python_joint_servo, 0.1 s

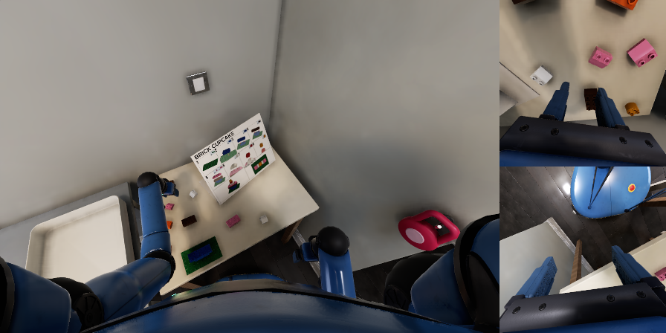R joints 4 -35 142 0 -107 -4, 216 -224 169, 0 0 -100, 0 100 0, 94. L joints 19 13 81 5 -79 -19, 550 354 73, 27 -1 -96, 1 100 -1, 46. Torso joints 729. Base. Camera 103 -4 904, 58 -3 -82, -6 -100 0
right.servo_j([0.065, -0.615, 2.482, 0.000, -1.867, -0.065])
right.gripper.move(0.094)
left.servo_j([0.327, 0.219, 1.412, 0.093, -1.379, -0.338])
left.gripper.move(0.046)
torso.move(0.729)
base.move(0.000, 0.000, 0.000)

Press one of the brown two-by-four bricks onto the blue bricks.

left.servo_j([0.319, 0.331, 1.222, 0.048, -1.234, -0.150])
